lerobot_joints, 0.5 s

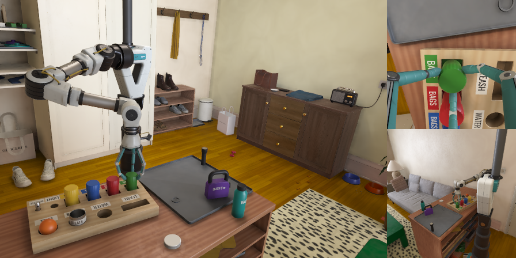R joints 54 75 -77 126 69 -78 102, 419 -354 99, 0 0 -100, 66 -75 0, 45, tips 0 -28 198, 27 12 199, -23 18 199. Torso joints 441. Base. Camera 1262 -1061 738, -56 75 -35, 78 62 8
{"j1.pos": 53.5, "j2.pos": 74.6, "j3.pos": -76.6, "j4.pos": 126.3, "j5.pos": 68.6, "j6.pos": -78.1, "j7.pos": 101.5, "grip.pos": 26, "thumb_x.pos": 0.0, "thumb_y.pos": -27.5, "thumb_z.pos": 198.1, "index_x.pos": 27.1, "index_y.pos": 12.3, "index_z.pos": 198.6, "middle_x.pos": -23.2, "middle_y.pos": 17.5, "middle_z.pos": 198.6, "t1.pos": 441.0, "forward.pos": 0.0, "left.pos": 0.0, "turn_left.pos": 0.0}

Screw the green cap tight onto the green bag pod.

{"j1.pos": 52.6, "j2.pos": 74.5, "j3.pos": -75.6, "j4.pos": 126.3, "j5.pos": 68.5, "j6.pos": -78.4, "j7.pos": 109.5, "grip.pos": 17, "thumb_x.pos": 0.0, "thumb_y.pos": -3.8, "thumb_z.pos": 191.0, "index_x.pos": -9.0, "index_y.pos": 3.4, "index_z.pos": 187.5, "middle_x.pos": 0.2, "middle_y.pos": -12.4, "middle_z.pos": 187.5, "t1.pos": 440.7, "forward.pos": -0.1, "left.pos": -0.1, "turn_left.pos": 0.0}
